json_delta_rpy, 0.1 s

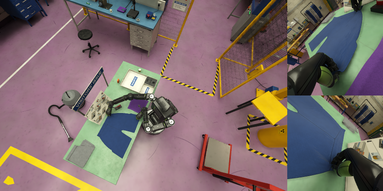R 661 -402 17, 1 0 -100, 87 49 1, 0, tips 16 49 122, 23 61 125, 4 62 123, -13 59 121, -27 60 110. L 329 -136 12, 3 1 -100, -99 -17 -3, 2, tips 17 -37 120, 20 -52 122, 4 -57 122, -12 -58 122, -28 -60 109. Base. Camera 632 232 1893, -28 -30 -91, -83 56 7

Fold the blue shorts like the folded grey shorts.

{"left": {"position": {"x": 0.2, "y": 0.1, "z": -0.5}, "grip": 0.00, "index": {"index_x": -0.2, "index_y": 1.2, "index_z": -0.2}, "middle": {"middle_x": -0.1, "middle_y": 1.6, "middle_z": -0.1}, "ring": {"ring_x": 0.0, "ring_y": 1.4, "ring_z": 0.1}, "little": {"little_x": -0.1, "little_y": 1.4, "little_z": 0.0}}}
